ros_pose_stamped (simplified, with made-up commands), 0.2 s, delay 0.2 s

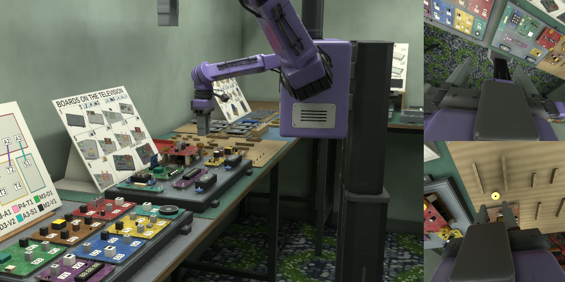R 403 -394 897, 1 0 -100, -23 -97 0, 34. L 407 196 1287, 0 0 -100, 0 -100 0, 94. Base. Camera 133 1513 1275, 12 -97 -21, -99 -13 1
right_pose: {position: {x: 0.4034, y: -0.3936, z: 0.8969}, orientation: {x: -0.993, y: 0.117, z: -0.003, w: 0.002}}
right_gripper: {position: 0.0342}
left_pose: {position: {x: 0.4068, y: 0.1955, z: 1.2870}, orientation: {x: 1.000, y: 0.000, z: 0.000, w: 0.000}}
left_gripper: {position: 0.0940}
base: {forward: 0.0000, left: 0.0000, turn_left: 0.000}

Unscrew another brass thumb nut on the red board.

right_pose: {position: {x: 0.4508, y: -0.2981, z: 0.9303}, orientation: {x: -0.877, y: 0.481, z: 0.002, w: -0.001}}
right_gripper: {position: 0.0372}
left_pose: {position: {x: 0.4073, y: 0.1957, z: 1.2869}, orientation: {x: 1.000, y: 0.000, z: 0.000, w: 0.000}}
